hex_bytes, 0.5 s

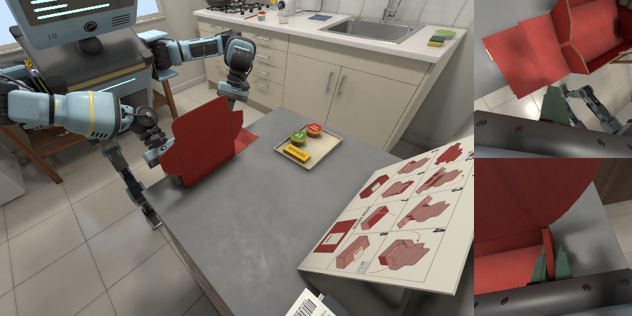R -205 504 432, 46 75 -48, -71 -2 -70, 9. L -64 462 706, -30 89 -34, -93 -35 -10, 0. Base. Camera 532, -4 70 72, 100 5 0

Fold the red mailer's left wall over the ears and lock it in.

800800800800800800FFF70C6B47F96B4A39453FFF800800800
